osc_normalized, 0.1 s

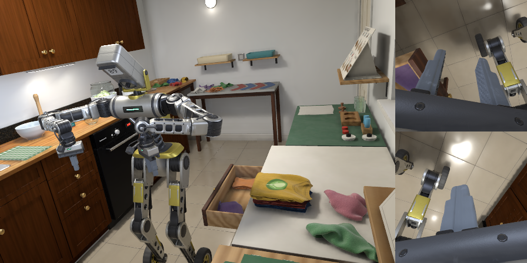R 377 -200 977, -3 0 -100, 58 -82 -2, 0. L 375 220 976, -3 0 -100, -57 -82 1, 40. Base. Camera 1357 881 1501, -87 -38 -31, -35 93 -14

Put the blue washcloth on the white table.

[0.000, 0.000, 0.000, 0.000, 0.000, 0.000, 1.00, 0.000, 0.000, 0.000, 0.000, 0.000, 0.000, 0.28, 0.165, 0.000, 0.000]
